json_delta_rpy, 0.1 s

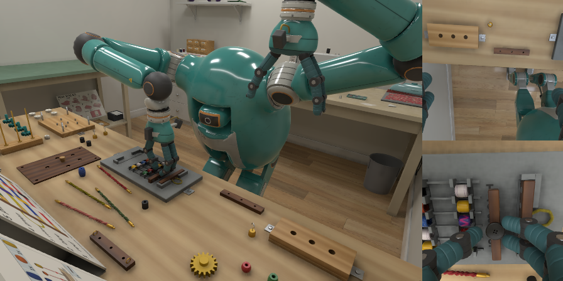R 409 19 43, 1 -1 -100, -3 100 -1, 21, tips 0 -20 145, 12 18 146, -12 18 146. L 339 321 294, 0 0 -100, 0 -100 0, 126, tips 0 75 145, 12 -74 147, -12 -74 147. Base. Camera 851 517 434, -73 -54 -42, -60 80 4

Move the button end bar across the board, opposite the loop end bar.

{"right": {"grip": 0.10}}
